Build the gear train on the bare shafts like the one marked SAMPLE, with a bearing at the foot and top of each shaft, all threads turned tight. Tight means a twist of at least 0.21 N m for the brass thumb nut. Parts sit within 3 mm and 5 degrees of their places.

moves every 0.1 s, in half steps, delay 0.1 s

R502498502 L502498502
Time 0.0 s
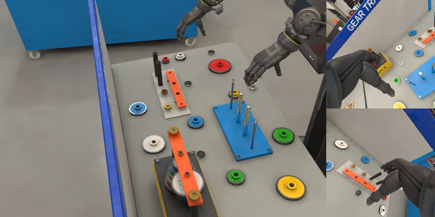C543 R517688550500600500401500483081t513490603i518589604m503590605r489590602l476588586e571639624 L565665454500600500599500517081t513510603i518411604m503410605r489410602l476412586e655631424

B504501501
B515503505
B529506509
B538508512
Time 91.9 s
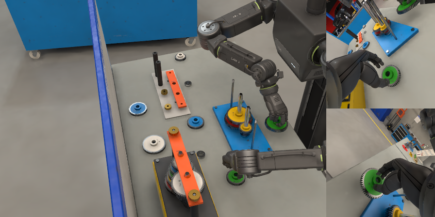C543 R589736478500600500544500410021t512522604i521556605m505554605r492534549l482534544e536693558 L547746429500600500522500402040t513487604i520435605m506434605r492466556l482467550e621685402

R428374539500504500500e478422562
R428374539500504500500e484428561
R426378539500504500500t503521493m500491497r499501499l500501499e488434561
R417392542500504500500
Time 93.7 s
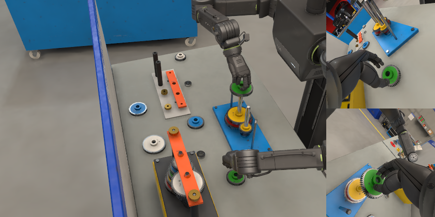C543 R558706493500600500539500408021t512522604i521556606m505554605r491535547l482535543e530676585 L547746429500600500521500402040t513487604i520435605m506434605r492466556l482467550e621685402

R502540496 L502534504
R502542498i497487496r500501500 L502532504
R502542502500500498500 L502524502
R502542504501500492500 L502514502
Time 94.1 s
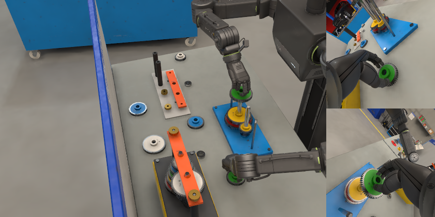C543 R558712492500600500539500408021t512522604i520556606m505554605r491536547l482535543e531679584 L547752429500600500521500402040t513487604i520435605m506434605r492466556l482467550e620687402

R502540504502502482500 L502506502
R500538504505502472500
R498538504506502464500 Li499499500
R498538502506500462500e508548503
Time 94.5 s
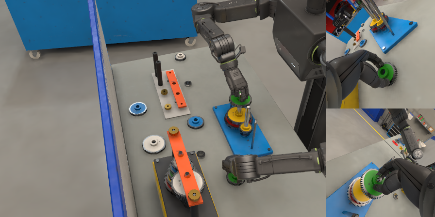C543 R558720492511599502538497407021t512522604i519556606m505554605r491536547l482535543e531685585 L547753429500600500521500402040t513487604i520435605m506434605r492466556l482467550e619687402

R498540502506500460500e508546499
R498540504506500460500 Li500499500
R500544504505500466500
R502548504503498472500
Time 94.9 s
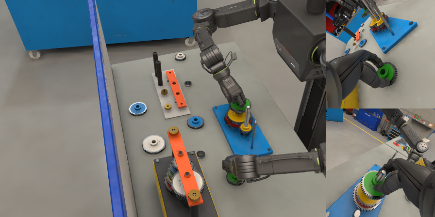C543 R558726492533594505536492407021t510522604i519556605m505555605r491536547l482535543e533693585 L547753429500600500521500402040t513487604i520435605m506434605r492466556l482467550e620687402

R502546504
R504538502t507521493i499493498m500489495 Lm500500501
R504524502 Lt500500501i500498501
hold
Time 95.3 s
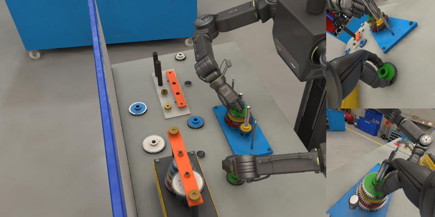C543 R557733492542591506536489407018t510523604i519552605m505555606r491536547l482535543e535700584 L547753429500600500521500402040t513487604i520435605m506435605r492466556l482467550e620687402

R506504505502500500500
R506504505 Lm499499500
hold
hold
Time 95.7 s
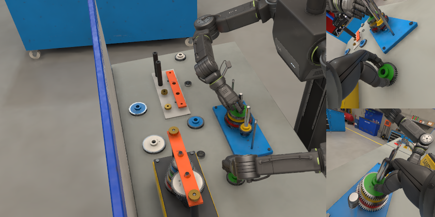C543 R557734492542591506536489407019t510522604i519552605m505555606r491536547l482535543e535701584 L547753429500600500521500402040t513487605i520434606m505434605r492466556l482467550e620687402

R506502505t504511497i500497499m500494497 Lt500494500i500507500m500506500
R506498505t501500500i499500500m500499500 L502504502500502500500t500488500i500512500m501512500
R506494503t500499500i500501500m500501500 Lt500487499i500514499m501512500
R506488503t501498500i500502500m500501500 Lt500494499i500505499m500502500
R504478502t501499500i500503500m500502500 L502504502t501487497i499506498m500504498r500500498l500500499
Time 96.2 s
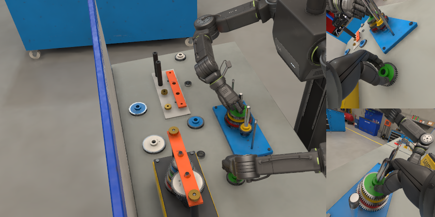C543 R558734492542591506536489407021t509521604i519552604m505557606r491536547l482535543e535701584 L547752429500600500521500402026t513482605i520443606m506444606r492466556l482467550e619687402

R498472504500502500500t501498500i500503501m500502500 Lt502480494i498509497m499507496l501500498
R473480511500512504500t501493500i500509501m500508499r500499503l500499503 Lt502479494i498510497m500509496r500500497
R444494521499522506500t502493500i501510500m500508499 Ll501499498
R417506528499534510500i501508500r500498506l501498505e501484550 L502500502m500508497r500500498l501500498
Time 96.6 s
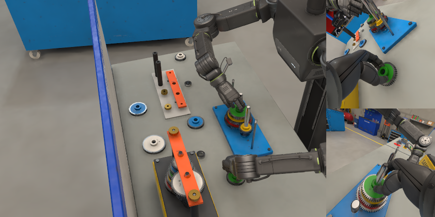C543 R557730493541591506535490407029t510517604i519557605m505560606r491536547l482535543e534699585 L547753429500600500521500402022t513479605i520444605m505444605r492466553l482467548e619688402

R398514534499540512500t501499500m500502500r500500503l500499503 L502496504r500500498l500500498
R390516537501544514500t501500500r500500503l500500502 L501480506r500500498l500500498
R388518539502546516500r500500502l500500501 L499460514
R388516539502546516500l500500501 L497432530t501483496i499509498r500500498l500500498
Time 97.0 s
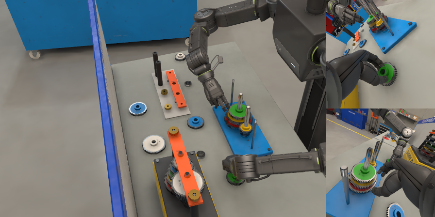C543 R541732497536593497515491402040t512513604i520565605m505566605r492535552l482533548e535697594 L547752429500600500521500402022t513479605i520444605m505444605r492466551l482467546e619687402

R388516539503546514500r500500502l500500501 L495410550t501481494i499510497r500500498
R386516537505546515500r500500501e503486526 L492396563l500499498
R384518537505546515500l501500501e502482522 L491388571r500499498
R386518537507546515500r500499501 L491388575
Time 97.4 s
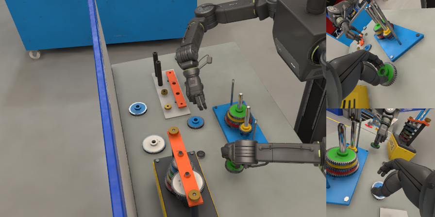C543 R522735503527596491489493401040t512513604i520565605m505566605r492535555l481534549e536695600 L546740435500600500521500402022t512479605i520444605m505444605r492466549l482466544e620684402

R386518537507548515500 L496390578
R386518535509548513500l500499501 L506394583
R386518535509546513500 L519400588
R386518535511546513500 L535412596r500499500l500499500
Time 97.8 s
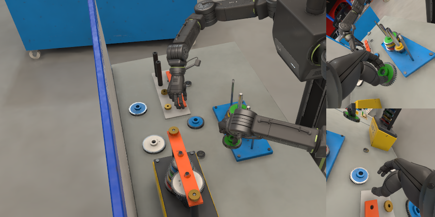C543 R502738509517598489464495407040t512513604i520565605m505566605r492534556l482533550e536693602 L545722448500600500521500402022t512479605i520444605m505444605r492465547l482466543e617681402

R386518535511546513500 L551426597500498500500e490476501
R384518535511548511500 L565444597e502478498
R384518533511548511500 L571458591
R384518533513548511500 L565474575
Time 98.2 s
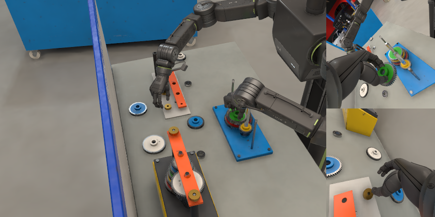C543 R482742514508599491441498419040t512513604i520565605m505566605r492534556l482532550e534692599 L551709463500600499521499402022t512479604i520444605m505444605r492465547l482465543e616677402

R386518531513546509500 L551484555
R401516528513540507500 L535492536
R419514522511532507500 L520496522
R444508515508522505500
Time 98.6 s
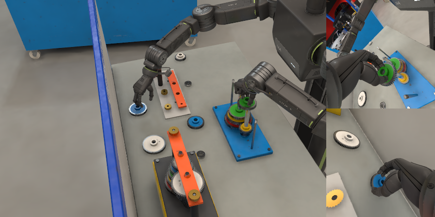C543 R463745520503600496422500437040t512513604i520565605m505566605r492534556l482532550e533691589 L560706474500600499522499402022t512479604i520444605m505444605r492465547l482465543e616676402

R467504509504514504500 L505498507t503482495r499499499
R485502505502508502500
R496500504502504502500
hold
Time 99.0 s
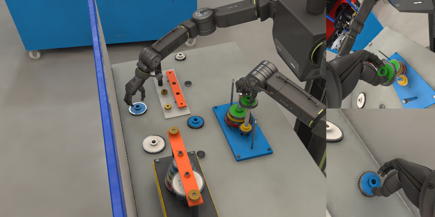C543 R455746522501600500416500446040t512513604i520565605m505566605r492534556l482532550e532691582 L561706475500600500522500402022t513479605i520444605m505444605r491464547l482465543e616676402

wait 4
R504498500
hold
hold
R504512500 L504512502
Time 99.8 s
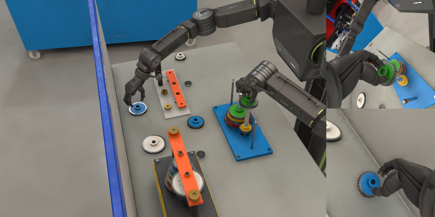C543 R455746522500600500416500446040t512513604i520565605m505566605r492534556l482532550e532691582 L562706475500600500522500402022t513479605i520444605m505444605r491464547l482465543e616676402

R504526500e501508486 L506528503
R504534500 L506540503
R502532500 L504544502
R502524502 L502544500502500496500
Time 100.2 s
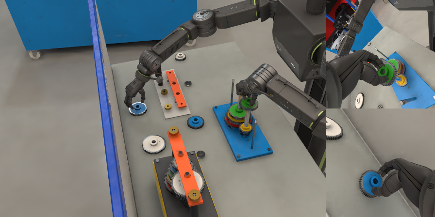C543 R455750521500600500416500446040t512513604i520565605m505566605r492534556l482532550e532692581 L562710475500600500521500402022t513479605i520444605m505444605r491464547l482465543e617677402

R504514500 L502542500503500492500
R504506502 L500540500508500483500
R504504502 L500538500513498475500
L500538500515498469500
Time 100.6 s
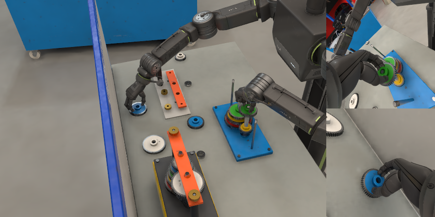C543 R455752521500600500416500446040t512513604i520565605m505566605r492534556l482532550e533694580 L562717475504600502521501402022t513479605i520444605m505444605r491464547l482465543e617680402

Ri500501500 L498540500517500466500
L498540500518500464500
L498540500517500466500
L500544500515500469500t501481495i499508498e477522508
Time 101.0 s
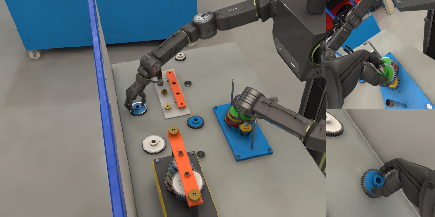C543 R455752521500600500416500446040t512513604i520565605m505566605r492534556l482532550e533694579 L562724475523597511523506403022t513479605i520445605m505444605r491464547l482465543e614683403

Rt500500501 L500548500512500477500e479520508
L502544500508500485500
Rm501500501 L502536502i499504499m500511496
L502524502
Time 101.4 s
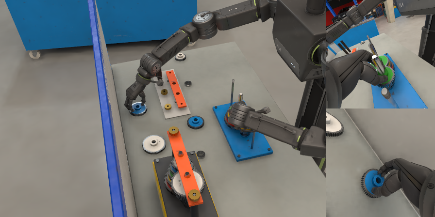C543 R455752521500600500416500446040t512513605i520566605m505566605r492534556l482532550e533694579 L562731475537591519524510403019t512477605i520449604m505443605r491464547l482465543e611687404

Rt501500500
hold
Lt504483494i499502499m499512495
hold
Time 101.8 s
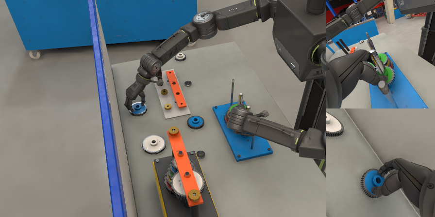C543 R455752521500600500416500446040t513513605i520566605m506566605r492534556l482532550e533694579 L562734475538590519524510403019t511477605i520449604m506443605r491464547l482465543e610688404

hold
R504504504t500506500i500494500m500494500 Lt501491498i500501500m500506498
R504502504500498500500t500512500i500489500m500488500 L502498502t499500500m501500500
Rt500512500i500488500m499487500 L502494502t499501500i500499500m501499500
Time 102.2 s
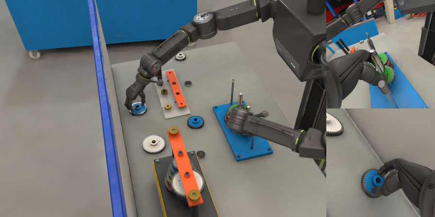C543 R455752521500600500416500446039t513513605i520565605m506565606r492534556l482532550e533694579 L562734475538590519524510403019t512477604i520448604m505443605r491464547l482465543e610688404

Rt500512500m499494500 L502488502t500501500i500498500m500498500
Rt500504499i500500499m500499499 L502478502t500502500i500497501m500498500
Rt501510497i499496499m500495498r500500499l500500499 L496470500500500502500t500502500i500496501m500498500
Rt501517494i498491497m500491496r500500497l501500498 L475470486495494510500t500508500i500490501m500493500r500501503l500502502
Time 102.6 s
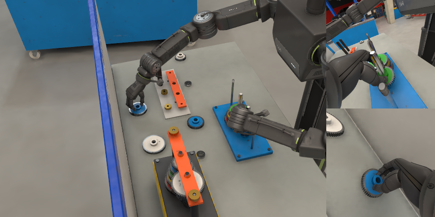C543 R455752521500600500416500446024t513520606i521557606m505556606r492534556l482532550e533694580 L562733475538590519524510403023t512480604i520447604m505440606r491464547l482465543e611688404

Rt502523492i498488497m499488495 L451476467490488519500t501507500i500490501m500495500l500501502
R502500502l501501498 L428480451483480526500r500502506l501502505
R504494502i498488497r500500498l501500498 L412480439479476532500i500496500r500500503l500500503
R512482499500498500500m500490496r500500498 L402480434477476534500r500500503l500500502
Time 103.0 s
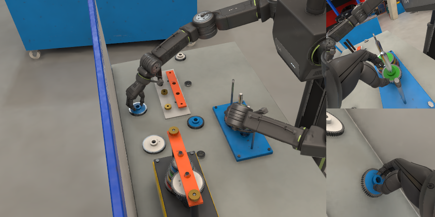C543 R455752521500600500416500445021t512522604i520556605m505554605r492533553l483533548e533694580 L555729470530594517529508404038t512486604i520437605m506435606r491465550l482466545e611686404

R525466492500496500500t502518495i499490497m501492497r500500498l500500498 L400480432474476536500l500500501e484480502
R554450479500492500500t502516495r500500498l500500498 L412482439477478532500r500500502l501500501
R584440466500488500500t502518495r500500498 L429484449479482528500l501500501
R609434458500486500500t502521493i498489496m499490496r500500498l500500498 L449488465484486521500l500500501
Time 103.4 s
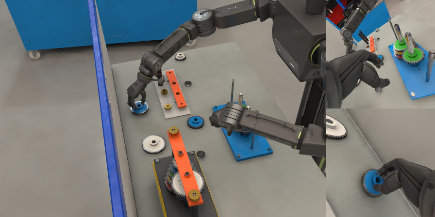C543 R458749520500600500417500444021t512522604i520556605m505554605r492533551l482533546e532692584 L538726459510599507540502408040t512487604i520435605m506435606r491465553l482467548e609683404

R619436453498484500500t502522493r500501498e499464546 L468492479l500500501
R621436452498484498500l500501499 Lr500501501
R621438452500484498500l500501499 L494498497498498504500
R624438450500482498500 Ll501500501
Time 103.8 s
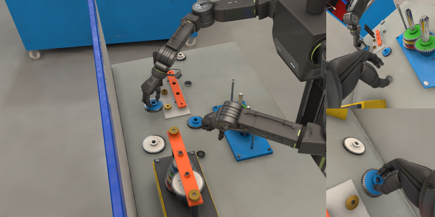C543 R476739512499600500422499437020t512522604i520556605m505554605r492534548l482533544e532686592 L531725454501600500546500411040t512487604i520435605m506435606r491466555l482467549e608682404

R624438450500482498500i498488497r500501499l500501499
R624438450500482498500
R621438452500482498500
R621436452500484500500e494472475
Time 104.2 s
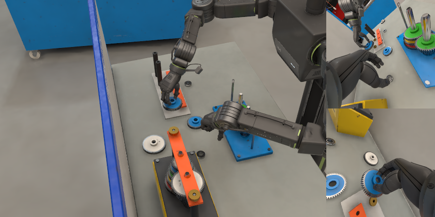C543 R496730504500600500429500430020t512522604i520556605m505554605r492535548l482534543e532682594 L531725453500600500546500411040t512487604i520435605m506435606r491466555l482467550e608682404

R621438452500484500500r499501499e493466467
R622438450500482500500e492464461
R624440450500482498500e495466453
R624440450498482498500e498450443
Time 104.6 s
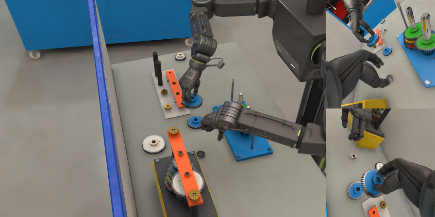C543 R515720495499600500435500424020t512522604i520556606m505554605r491536547l482535543e531677590 L531725453500600500546500411040t512487604i520435605m506435606r491466555l482467550e608682404

R626444450498482498500e500438442
R626450450500482500500e507418432
R626456450500484500500e511424425
R626462450500484500500e518428419
